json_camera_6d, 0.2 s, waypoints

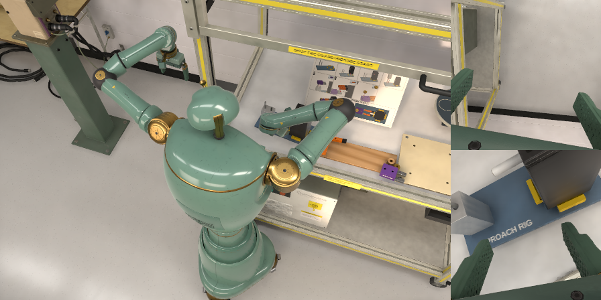R 240 -102 1745, 32 2 95, 77 58 -27, 76. L -222 -335 1716, 7 54 84, -89 -35 29, 110. Base. Camera 1539, -7 -54 -84
{"right": {"position": [0.240, -0.102, 1.745], "rotation": [0.552, -0.816, -0.171, 0.771, 0.578, -0.267], "gripper": 0.076}, "left": {"position": [-0.222, -0.335, 1.716], "rotation": [-0.449, 0.769, -0.454, -0.891, -0.346, 0.295], "gripper": 0.110}, "base": [0.000, 0.000, 0.000]}

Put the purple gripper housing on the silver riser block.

{"right": {"position": [0.295, -0.069, 1.724], "rotation": [0.692, -0.708, -0.140, 0.661, 0.699, -0.271], "gripper": 0.076}, "left": {"position": [-0.222, -0.335, 1.716], "rotation": [-0.449, 0.770, -0.453, -0.891, -0.347, 0.293], "gripper": 0.110}, "base": [0.000, 0.000, 0.000]}
